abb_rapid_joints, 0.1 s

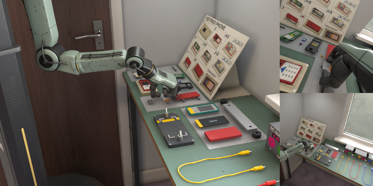R joints 48 -4 101 21 -63 -13, 458 -275 9, 14 19 -97, 82 -57 1, 20, tips 22 29 129, 22 84 131, 8 52 89, -13 48 80. Torso joints 721. Camera -404 -1189 667, 55 70 -45, 77 -64 -4
MoveAbsJ [48.3,-4.0,100.7,21.2,-62.9,-12.7], vmax, fine, tool0;
g_MoveTo 20.3;
Set_thumb [22.1,28.6,128.6];
Set_index [22.5,83.6,130.9];
Set_middle [8.1,52.4,89.5];
Set_ring [-13.3,48.2,79.5];
Set_torso [720.6];

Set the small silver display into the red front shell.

MoveAbsJ [49.1,-3.5,99.8,23.8,-63.5,-16.9], vmax, fine, tool0;
g_MoveTo 20.9;
Set_thumb [22.1,28.4,128.6];
Set_index [22.2,83.7,130.8];
Set_middle [8.1,52.5,89.7];
Set_ring [-13.4,48.2,79.6];
